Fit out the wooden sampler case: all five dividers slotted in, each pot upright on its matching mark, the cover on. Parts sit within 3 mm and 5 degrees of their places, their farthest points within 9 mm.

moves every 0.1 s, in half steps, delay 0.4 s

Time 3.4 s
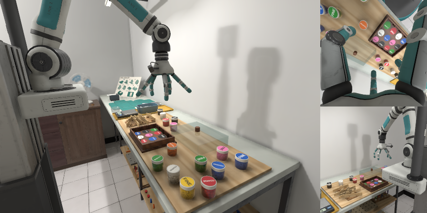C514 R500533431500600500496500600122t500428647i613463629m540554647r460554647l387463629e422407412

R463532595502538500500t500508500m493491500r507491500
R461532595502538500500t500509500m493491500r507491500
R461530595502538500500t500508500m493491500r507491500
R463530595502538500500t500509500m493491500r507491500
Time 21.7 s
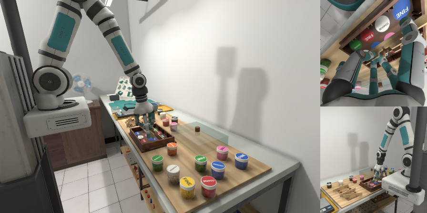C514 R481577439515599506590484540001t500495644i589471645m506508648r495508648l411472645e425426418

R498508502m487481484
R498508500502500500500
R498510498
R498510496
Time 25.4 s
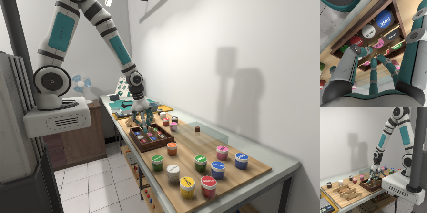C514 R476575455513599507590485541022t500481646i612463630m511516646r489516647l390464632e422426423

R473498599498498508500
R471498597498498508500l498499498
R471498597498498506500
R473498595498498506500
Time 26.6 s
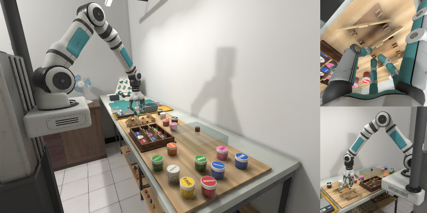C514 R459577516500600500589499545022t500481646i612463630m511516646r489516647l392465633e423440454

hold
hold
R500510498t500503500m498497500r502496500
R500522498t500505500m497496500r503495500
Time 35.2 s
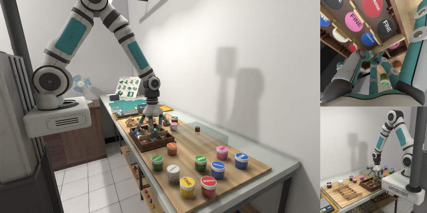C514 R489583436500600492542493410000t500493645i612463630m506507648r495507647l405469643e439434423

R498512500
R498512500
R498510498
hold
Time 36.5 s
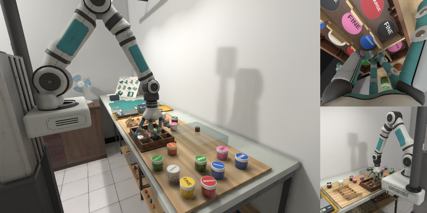C514 R489586437501600492542492410004t500492646i612463629m508509648r494508648l405469643e441435424

R500478498t500488500i501500499m504507498r494508499l488496492
R500460500500498500500t500492500m503505499r496505500l491497494
R498456506500488500500t500497501m501503500r498503501l489497491
R496462516502476502500t500500501l491498493
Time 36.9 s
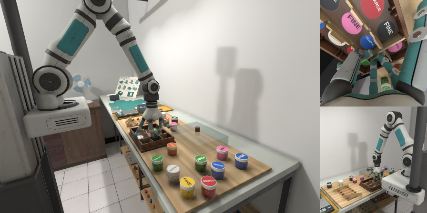C514 R489586437501600492542492410013t500487646i612464630m510512647r491512646l403468642e441435424

R495470534502470502500l493498494
R495478550502468500500m499500500l493498494
R492486564502466500500l496499496
R490490574502466500500
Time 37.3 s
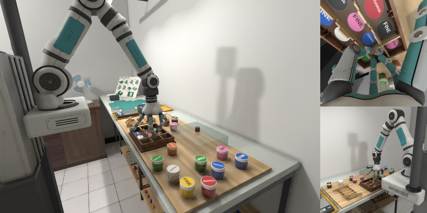C514 R489578439501600493550493414023t500481646i613464629m512516646r488516647l394466635e435431422

R490494576502466502500l498499498
R490496576502466502500l498499498
R492498576502466500500l496499496
R492498576504466500500l499499498
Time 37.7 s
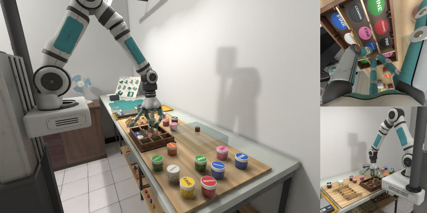C514 R488574452503600494570494429023t500481647i613463629m511516646r488516647l390465632e432431426

R490498576504464502500
R492498576502464502500
R492498576502464502500l499500500
R492498578502464502500
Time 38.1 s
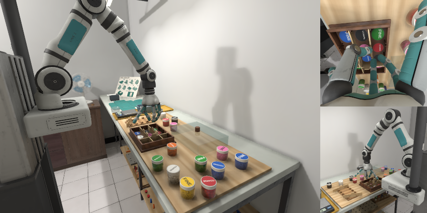C514 R486574470504600496586495450023t500481647i613463629m511516646r488516647l388464629e432433434

R492498576502464502500
R492498576502466502500
R490498576502466502500
R490498576502466502500
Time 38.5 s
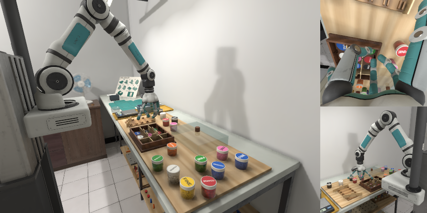C514 R484574488503600497597496475023t500481647i613463629m511516646r488516647l386463628e432437442

R492498576502466502500
R492500576502466502500
R492502576502466502500
R492504574502468502500
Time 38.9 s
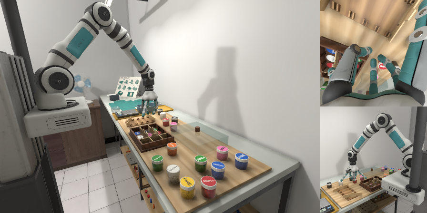C514 R483574507502600499600498505023t500481647i613463629m511516646r488516647l387463629e433442450

R494508564502468500500
R493514552502470500500
R495520532502478502500
R498522514502486502500
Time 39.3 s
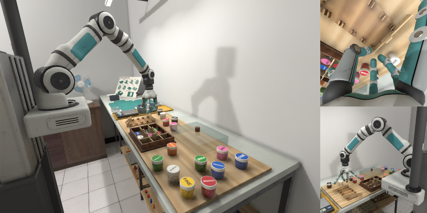C514 R482575522501600499596500527023t500481647i613463629m511516646r488516647l387463629e433449458

R500512504
R498502498500498500500
hold
hold
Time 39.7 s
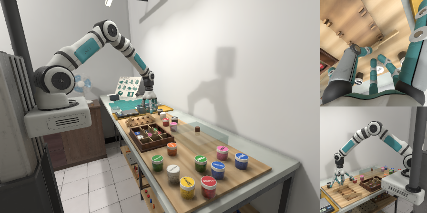C514 R481579531500600500590500543023t500481647i613463629m511516646r488516647l387463629e434455464

hold
hold
R502498496
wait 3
R500510500t500504500m498497500r503496499
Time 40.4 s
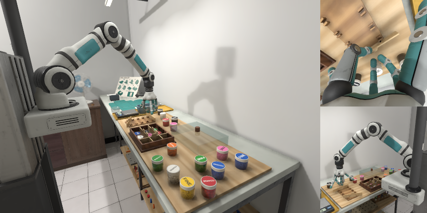C514 R481580531500600500590500544023t500481647i613463629m511516646r488516647l387463629e435455464

R500522500t500505500m497496500r504495499
R500524498t500505500m497496500
R500520498t500505500m497496500r503496500
R500512498t500505500m497496500r503496500
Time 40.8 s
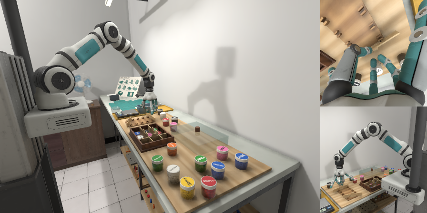C514 R481581531500600500590500544021t500482647i613463629m511515647r489515647l387463629e435456464

R498506498t500505500m497496500r503496500
R498502496t500505500m497495500r503496500
Rt500506500m496495501r504495501
Rt500502499m496495501r502498499
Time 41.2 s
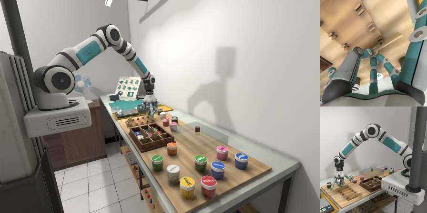C514 R481586531500600500590500544009t500489647i613463629m508511647r493510647l387463629e436458466

Rt500510493i497501503m493492493r507492493l502501501
Rt500519486i495502505m488485485r511485486l504501504
R500496498t500524481i494502505m486482481r514481483l507502506
R500492498t500523483i494502505r514482484l507502505
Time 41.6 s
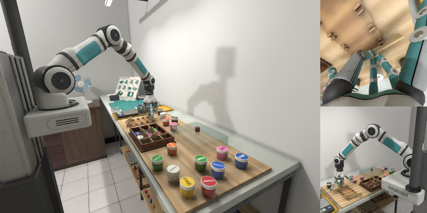C514 R481586531500600500590500544004t500491648i613464629m506508650r493508649l387463629e436459466

R500486498i494502505m486481484l506502505
R498474498i494502505r513481484l506502504
R498462496500502498500i494502504l506502504
R500454492502512498500i494502504
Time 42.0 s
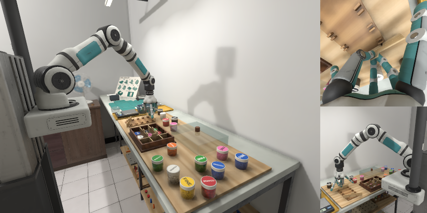C514 R481586531500600500590500544001t500494645i607466634m506508647r495508647l395466636e436458466

R500454486502522498500i495501503l505502503
R501462472500528500500i494502503l505502503
R501470458500532500500
R500480444500532498500i496501502m486482485l504501502
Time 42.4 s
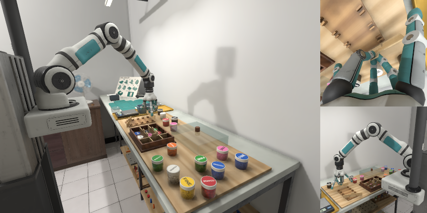C514 R481579531501600501591499541001t500494645i599468640m506508647r495508647l402468640e434454463

R500484436500534498500i495501502
R502490430500534498500
R502494428500534498500r514480484l503501501
R504496428500534498500
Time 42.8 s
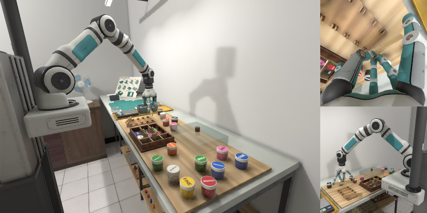C514 R481572521502600500599498516001t500494645i593470643m506508647r495508647l407470644e432447457

R502496430500536498500
R502498428498536498500
R502498428498536496500
R502498428498536498500
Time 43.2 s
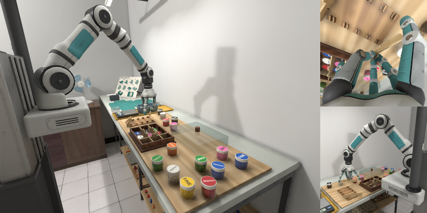C514 R482571508503600500600497493001t500494645i590471645m506508647r495508647l410471645e431440449

R502498430500536498500
R502498428498536498500
R502498428498536498500
R502498430498536498500m487482486r514480483
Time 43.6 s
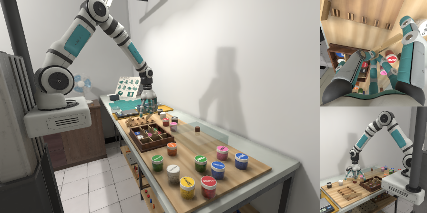C514 R482571492505600498594495465001t500494645i590471645m506508647r495508647l411471645e429436442

R502500428498534498500
R502500428498534498500
R502500430498534498500
R502500430498534498500
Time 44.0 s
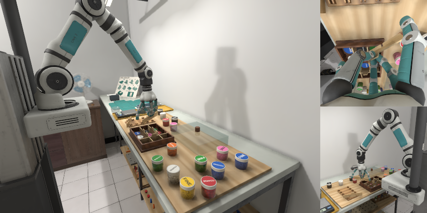C514 R483571475505600496579493439001t500494645i589471645m506508648r495508647l411471645e428432435

R504502430498534498500
R504508434498534498500
R502514440498532498500
R501518460498524500500
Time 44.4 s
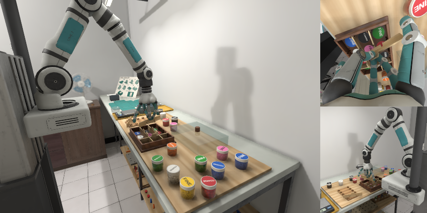C514 R483572460505600493560491420001t500494645i589471645m506508648r495508647l411471645e428430429

R499520480498514500500
R500514492
Rm487483486r514479482
R498500498
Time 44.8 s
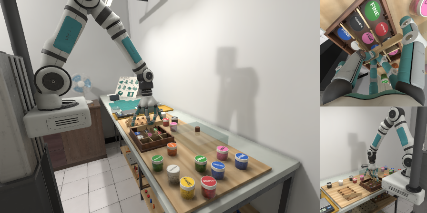C514 R484575450504600491543490410001t500494645i589471645m506508648r495508647l411471645e429430426

hold
hold
hold
Ri511497493l490497494
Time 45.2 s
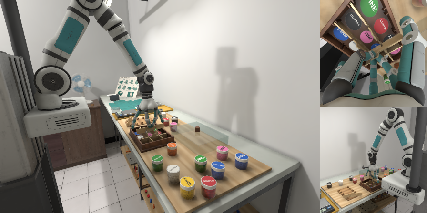C514 R484577449504599491541490409001t500494645i589471645m506508648r495508647l411471645e431431427

Ri513496492l488496493
Ri513496492l488496493
Ri512496491l489497492
Ri510497492l492497493
Rl493498493
Rl494498495
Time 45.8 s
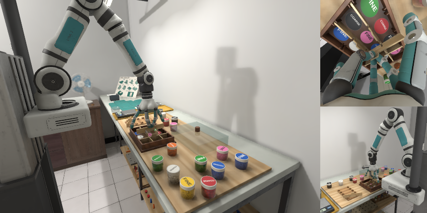C514 R484577449504599490541490409001t500494645i599468639m506508648r495508647l401468640e431431427

Ri502499498
hold
hold
R498498498500500502500
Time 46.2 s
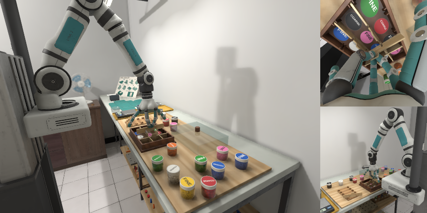C514 R484577449504599490541490409001t500494645i610464630m506508648r495508647l392465632e431431427

R494496496498500508500
R494500496498500510500
R496506498
R498508498
R498508498
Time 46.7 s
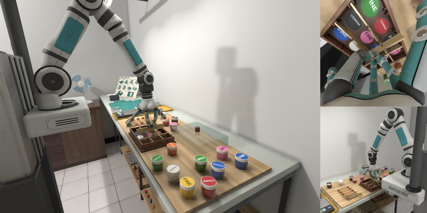C514 R484577449503599490541490410001t500494645i611464630m506508648r495508647l388464629e431431427

R500508498
R502506498
R502506498
R500508498500500498500
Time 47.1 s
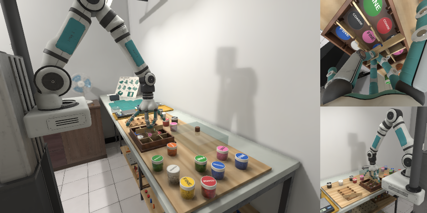C514 R483578449499599490542491410001t500494645i611464630m506508648r495508647l388464629e433432428

R498510498
R498512498502498498500
R498512498
R498512498500500498500
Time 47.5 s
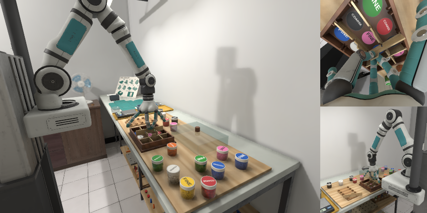C514 R483580449499599490542491410001t500494645i611464630m506508648r495508647l388464629e435433428

R500512498
R500512498502500498500
R500512498
R500514498
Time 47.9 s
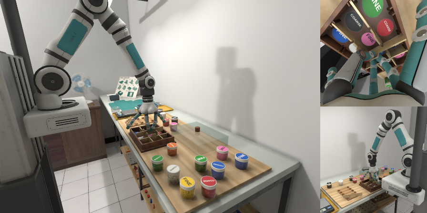C514 R483582449501599490542491410001t500494645i611464630m506508648r494508647l388464629e436434429

R500514500
R498514500
R498512498
hold
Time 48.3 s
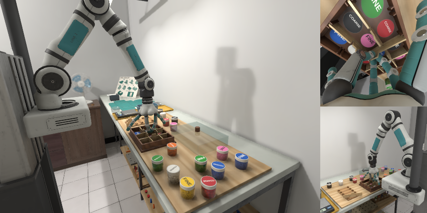C514 R483585449502600490542491410001t500494645i611464630m506508648r494508647l388464629e437435430

hold
R498502498t500514491m492489492r509487490
R498498498t500502499i501500500m499498499r501498499
Rt500499500i500501500m501500500r499500500
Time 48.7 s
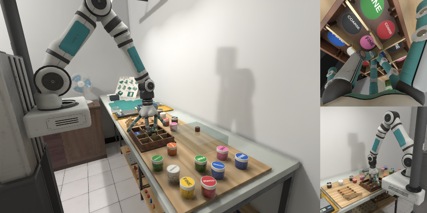C514 R483586449502600491542490410001t500494645i611464630m506508648r495508647l388464629e438435431

Ri499500500m501500500r499500500
Rt500500499m501500499r499500499
Rt500499499m501500499r499500499
Rt500496499m502503499r498503499
R498494498t500491500i502500499m504506498r495506499l499500500
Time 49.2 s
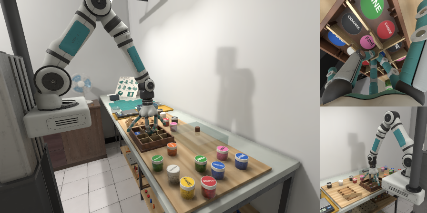C514 R483586450502600490542491410006t500492646i610464631m508510649r493510648l388464629e438435430

R498476498t500490501i501500500m504506499r495506500
R498460498500498500500i500500501m502504500r497504500
R492456506500486500500t500497501i500500501
R484462518502474500500i501500500
R473472537504468502500i503499498
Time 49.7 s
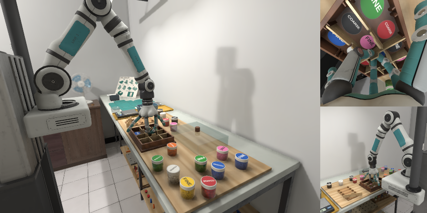C514 R483585450502600490542491410016t500486645i610464630m510513646r490513646l387464629e436434430

R463482551504466502500m500499500r501500500
R454490563502466502500
R448494571502464502500
R446496575504464502500
